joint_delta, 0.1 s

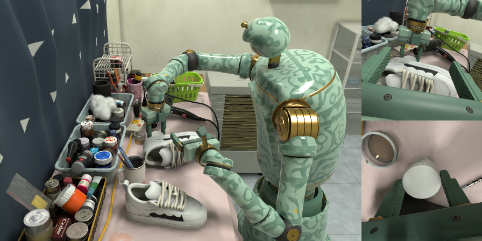R joints 110 22 -93 89 -123 104 89, 580 -74 56, 0 1 -100, -81 -59 -1, 56. L joints 19 25 10 138 -107 75 -58, 464 137 190, 40 -92 -2, -92 -40 -2, 92. Torso joints 132. Camera 509 1079 770, -2 -87 -49, -100 1 2

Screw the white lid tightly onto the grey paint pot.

R490500498499495491504490 L500500500499501500499500
